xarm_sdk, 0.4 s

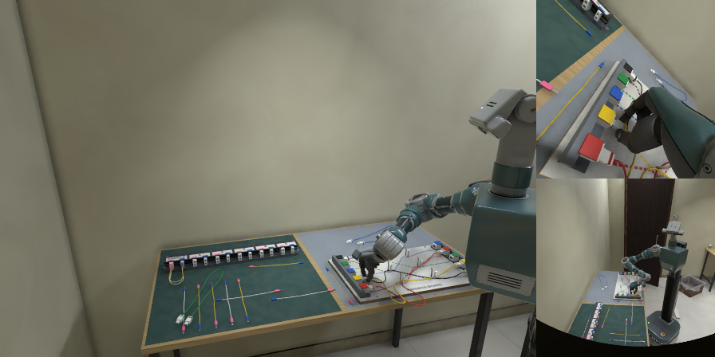R 408 -134 39, 0 -9 -100, 73 -68 6, 2, tips 16 34 124, 18 58 126, 7 45 63, -10 43 56, -22 42 51. Base. Camera 88 929 745, 55 -78 -29, -82 -57 -2
arm.set_servo_cartesian([408.0, -134.0, 39.5, 176.4, 3.8, 46.6])
arm.set_gripper_position(22)
arm.move_thumb(15.8, 34.0, 123.6)
arm.move_index(18.5, 58.0, 125.8)
arm.move_middle(6.7, 44.8, 63.1)
arm.move_ring(-10.4, 43.0, 56.2)
arm.move_little(-21.9, 42.0, 51.2)
base.move(0.0, 0.0, 0.0)

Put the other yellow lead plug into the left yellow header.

arm.set_servo_cartesian([409.6, -130.9, 39.7, 175.4, 2.2, 44.3])
arm.set_gripper_position(0)
arm.move_thumb(20.8, 50.0, 118.6)
arm.move_index(19.5, 39.6, 118.3)
arm.move_middle(6.7, 44.8, 63.0)
arm.move_ring(-10.5, 43.3, 56.1)
arm.move_little(-21.2, 41.1, 51.9)
base.move(0.0, -0.1, 0.0)
